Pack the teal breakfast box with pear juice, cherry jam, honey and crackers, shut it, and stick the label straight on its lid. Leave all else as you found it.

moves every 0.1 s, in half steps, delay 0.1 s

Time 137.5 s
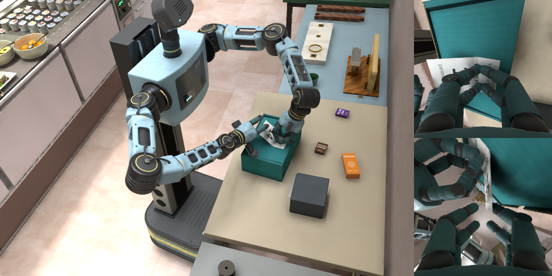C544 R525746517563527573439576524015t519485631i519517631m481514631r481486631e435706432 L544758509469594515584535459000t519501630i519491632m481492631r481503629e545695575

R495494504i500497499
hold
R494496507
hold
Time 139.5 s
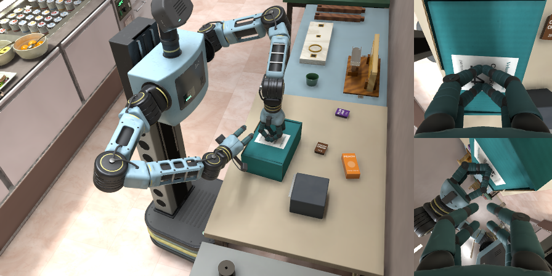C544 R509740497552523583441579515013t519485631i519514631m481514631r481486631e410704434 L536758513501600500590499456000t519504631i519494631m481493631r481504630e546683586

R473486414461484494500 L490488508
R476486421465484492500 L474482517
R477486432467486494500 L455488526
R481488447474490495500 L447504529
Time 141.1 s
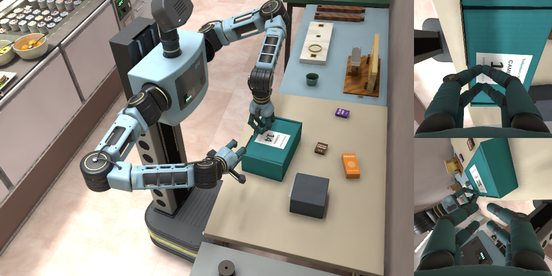C544 R502737475542546578446582481013t519485631i519514631m481514631r481486631e402705436 L527752518500600500590500456000t519504631i519494631m481493631r481504630e545679590

hold
Lt500492496i500513493m500512494r500491495
Lt500498499i500505498m500504498r500499499
R497498503
Li500505497
Lm500504498
Lt500498499i500505497
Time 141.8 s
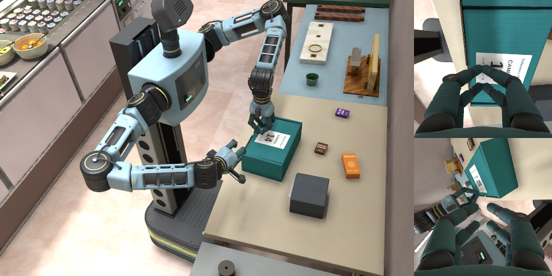C544 R501737475542546578446582481013t519485631i519514631m481514631r481486631e402705436 L527752518500600500590500456000t519505631i519492632m481493631r481506630e545679590

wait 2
Rt500488500i500512500m500512500r500487500 L511470528494500502500t500504501i500499500m500498500r500503501
Rt500476500i500524500m500524500r500476500 L526442554490500506500t500527506i500476506m500475506r500526507
Rt500466500i500535500m500534500r500466500 L539426583486500508500t500548504i500449503m500449503r500552504e504486625
Rt500463500i500539500m500539500r500461500 L545432598484500508500t500551500i500444499m500444499r500556499
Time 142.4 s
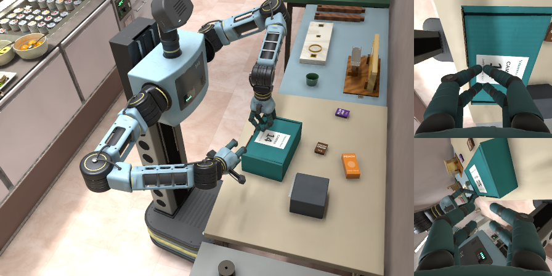C544 R501737474542546578446582481032t519475631i519523631m481523631r481476631e402705436 L528748521499600498590500456007t519512633i519488633m481489632r481511632e546678596

Rt500473500i500529500m500529500 L549446608484500508500t500539495
R499500503t500484499i500521499m500521499r500479499 L552458611484500508500
Rt500492499 L552464611486500508500t500508497m500493497
L551470607488500507500i500498498
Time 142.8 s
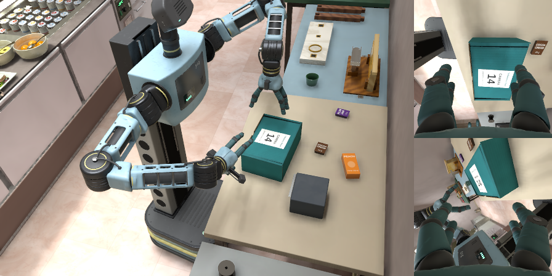C544 R501737475542546578446582481107t519438632i519561632m481561632r481439632e402705436 L536738537494599488590500456112t518565633i519435633m481436633r481564632e545679620

L544474596490500506500t500500499
L539476583490500506500
L533480573491500504500t500499500r500500499
L529482562493500503500
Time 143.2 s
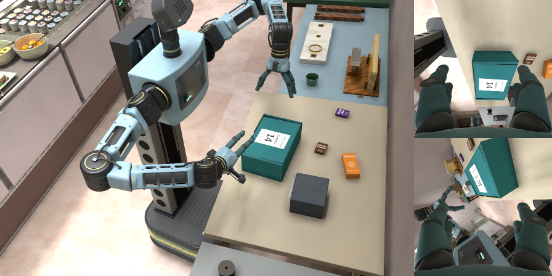C544 R501737475542546578446582481112t519434631i519566631m481566631r481434631e402705436 L544733553490598480590500456112t518567631i519434631m481434631r481566631e540687639

L519488542
hold
L503498507
L501500502500500500500
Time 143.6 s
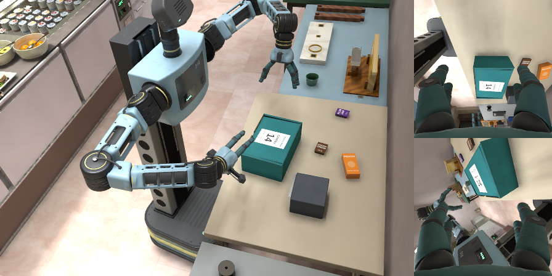C544 R501737475542546578446582480112t519434631i519566631m481566631r481434631e402705436 L548731561489597477590500456112t518566631i519434631m481434631r481566631e536691647

L498500501r500500501
hold
hold
hold
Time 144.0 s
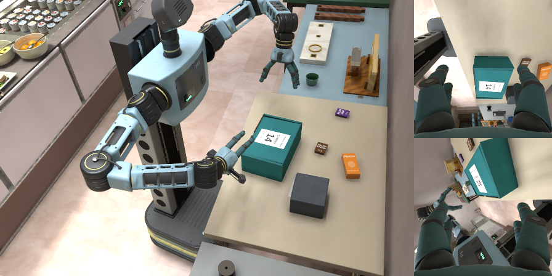C544 R501737475542546578446582480112t519434631i519566631m481566631r481434631e402705436 L548731561489597477590500456112t518566631i519434631m481434631r481567631e536691647

hold
R498498501
hold
hold
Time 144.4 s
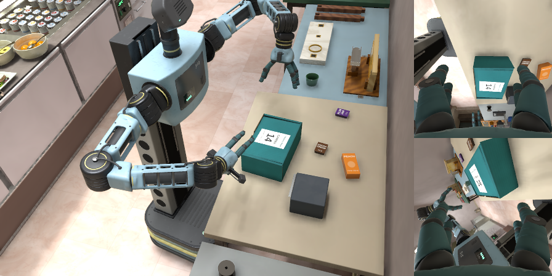C544 R501737475542546578446582480112t519434631i519566631m481566631r481434631e402705436 L548731561489597477590500456112t518566631i519434631m481434631r481566631e536691647

hold
R498500501
hold
hold
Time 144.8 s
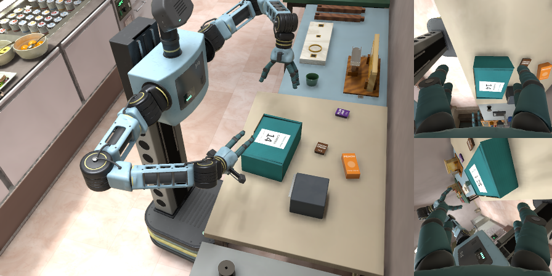C544 R501737475542546578446582480112t519434631i519566631m481566631r481434631e402705436 L548731561489597477590500456112t518566631i519434631m481434631r481566631e536691647

done
